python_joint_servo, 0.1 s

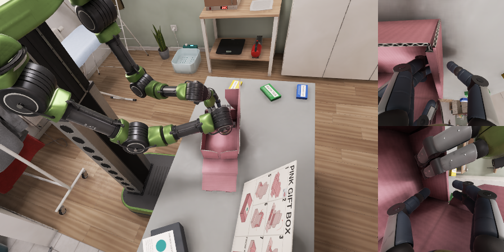R joints -18 26 72 21 -93 -72, 589 110 954, -5 88 -47, -1 47 88, 43, tips 0 -30 145, 12 30 146, -12 30 146. L joints -20 5 103 -43 -99 -76, 547 141 920, 34 -5 -94, 6 100 -3, 22, tips 0 20 145, 12 -19 147, -12 -19 147. Torso joints 692. Base. Camera 709 -564 1769, -28 57 -78, 96 21 -19
right.servo_j([-0.315, 0.454, 1.258, 0.367, -1.615, -1.263])
right.gripper.move(0.043)
right.move_thumb(0.000, -0.030, 0.145)
right.move_index(0.012, 0.030, 0.146)
right.move_middle(-0.012, 0.030, 0.146)
left.servo_j([-0.350, 0.090, 1.794, -0.750, -1.727, -1.331])
left.gripper.move(0.022)
left.move_thumb(0.000, 0.020, 0.145)
left.move_index(0.012, -0.019, 0.147)
left.move_middle(-0.012, -0.019, 0.147)
torso.move(0.692)
base.move(0.000, 0.000, 0.000)

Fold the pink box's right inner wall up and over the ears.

right.servo_j([-0.306, 0.448, 1.319, 0.365, -1.665, -1.244])
right.gripper.move(0.044)
right.move_thumb(0.000, -0.031, 0.145)
left.servo_j([-0.354, 0.088, 1.839, -0.757, -1.764, -1.356])
left.gripper.move(0.031)
left.move_thumb(0.000, 0.025, 0.145)
left.move_index(0.012, -0.024, 0.147)
left.move_middle(-0.012, -0.024, 0.147)
